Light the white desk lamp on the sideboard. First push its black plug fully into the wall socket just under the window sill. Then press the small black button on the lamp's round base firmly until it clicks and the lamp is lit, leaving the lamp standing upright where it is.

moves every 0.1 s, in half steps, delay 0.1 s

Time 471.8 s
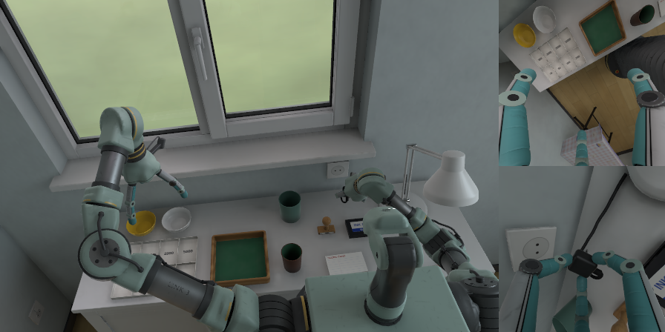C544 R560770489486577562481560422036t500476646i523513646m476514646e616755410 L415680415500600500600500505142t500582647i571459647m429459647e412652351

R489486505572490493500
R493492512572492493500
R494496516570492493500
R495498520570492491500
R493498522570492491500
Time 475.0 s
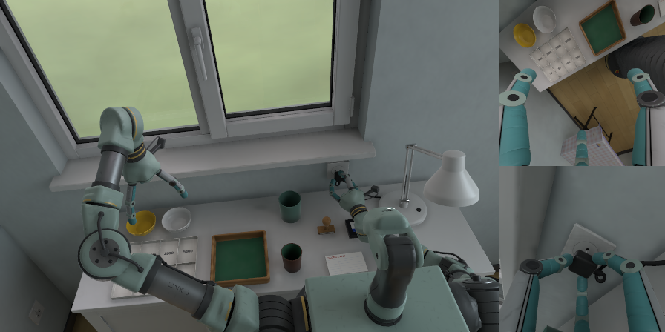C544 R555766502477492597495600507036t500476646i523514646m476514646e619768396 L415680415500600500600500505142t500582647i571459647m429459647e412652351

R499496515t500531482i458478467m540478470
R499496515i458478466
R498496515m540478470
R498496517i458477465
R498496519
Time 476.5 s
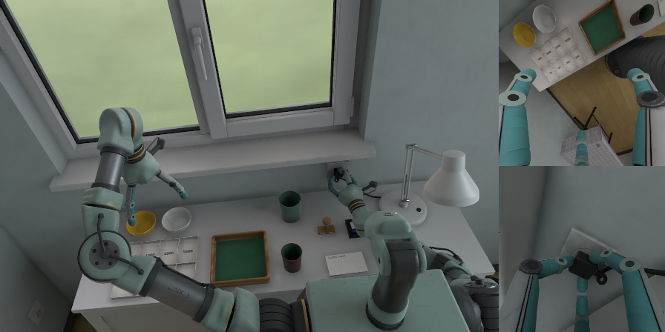C544 R554766508477492597494600507033t500478644i524508644m477514644e615766400 L415680413500600500600500505142t500582647i571459647m429459647e412652352

R502502501
hold
hold
R501502504
L503496495
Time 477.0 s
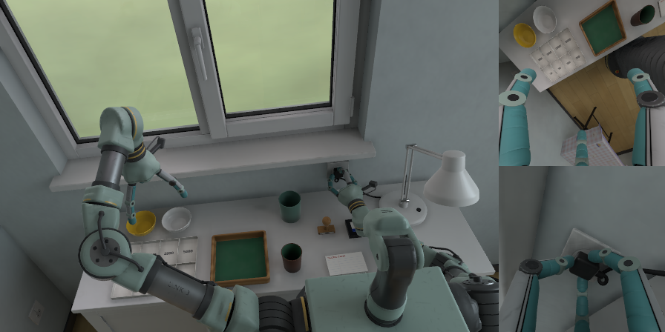C544 R554766508477492597494600507032t500479643i524506644m478514644e616767399 L414680415500600500600500505142t500582647i571459647m429459647e412652352

R503502503
R502502500
R503502495
R502502493
R502502491
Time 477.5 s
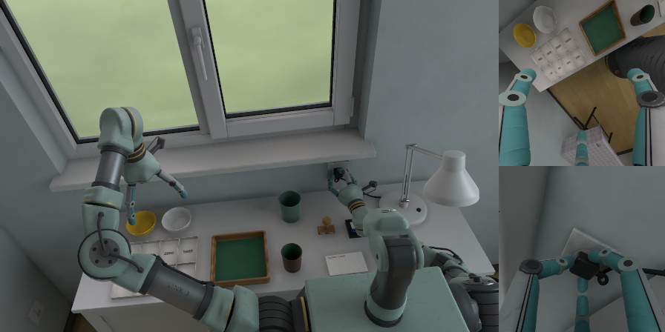C544 R554766508477492597494600507032t500480643i524506645m478514644e616767399 L414680415500600500600500505142t500582647i571459647m429459647e412652351

hold
R502502491
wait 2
R501496498500500500500
Rt500528484i459484469m539476470
hold
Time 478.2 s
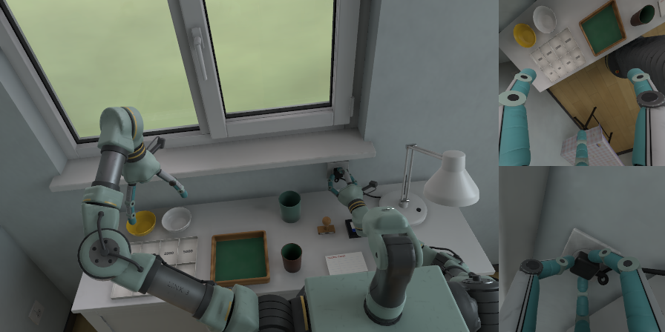C544 R554766508477492597494600507031t500480643i524506645m478515645e616767399 L415680415500600500600500505142t500582647i571459647m429459647e412652351

hold
R501496498500500500500
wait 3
Rt500520490i469487481m529481482
Rt500506498i490496496m510494497
Rt500499500i501500500m499500500
Rt500498500i502501500m499501500
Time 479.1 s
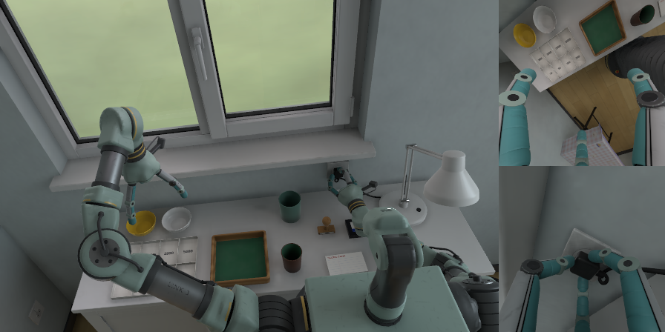C544 R554765507478492597494600506032t500479644i524506645m477515645e616767399 L415680415500600500600500505142t500582647i571459647m429459647e412652351

Rt500497500i503501500m498501500
Rt500497500i503502500m498501500
Rm498501500
Rt500497500i502503500
Rt500495502i501505501m499499501
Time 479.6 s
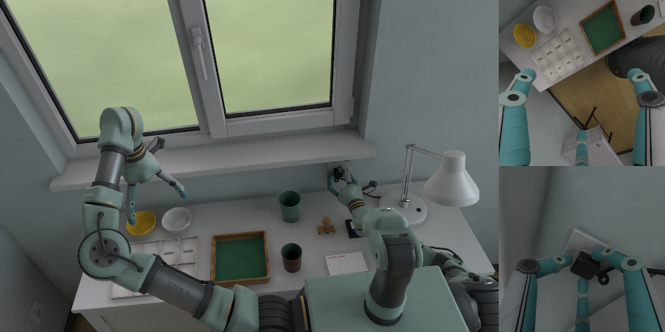C544 R554765508478492597494600506041t500475644i528509645m474517646e616767399 L414680415500600500600500505142t500582647i571459647m429459647e412652351

Rt500494502i501506501m498499501
R503498495t500495502i500505501
R505502486500498500500t500496501
R506504476i500502500m499500500
R509506463501498498500
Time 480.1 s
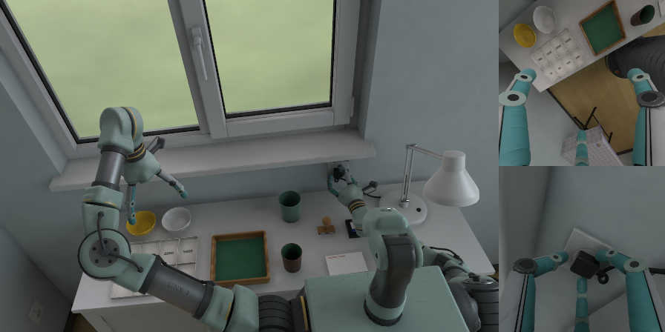C544 R554766507477492597494600506049t500468646i529515647m472516646e617767399 L414680415500600500600500505142t500582647i571459647m429459647e412652351

R511504454
R515500443
R515496435
R519490425
R520486423
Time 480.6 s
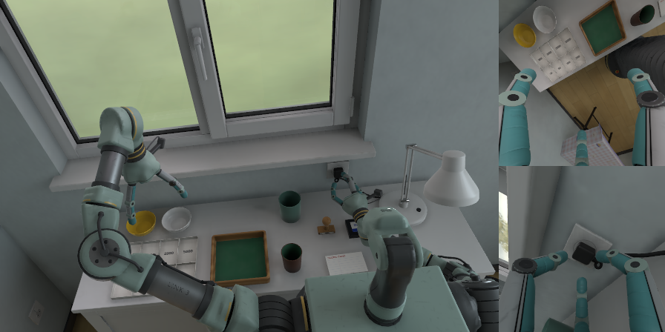C544 R557767496476492597495600507050t500467647i529516646m471516646e622770393 L415680415500600500600500505142t500582647i571459647m429459647e412652351

R520484431
R516484447
R508490467
R504494484
hold
